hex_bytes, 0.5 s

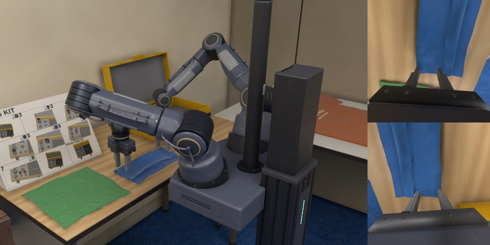R -90 743 1529, 0 100 0, -79 0 62, 45. L -240 742 1339, -1 100 0, 79 1 -62, 45. Base. Camera 778, 0 38 92, 100 0 0

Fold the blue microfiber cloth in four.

8038278FF80080080096D80B7DA9067E180080197B800800800
